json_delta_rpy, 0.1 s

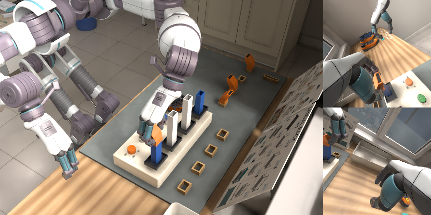R 641 -623 235, 0 0 -100, 97 -26 0, 45, tips 22 26 153, 30 90 155, 6 91 155. L 792 -369 234, -1 5 -100, -1 100 5, 42, tips 22 -26 153, 34 -88 155, 9 -88 154. Base. Camera 1240 -1025 1077, -40 62 -68, 83 55 1

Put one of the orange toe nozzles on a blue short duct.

{"left": {"grip": 0.47}}
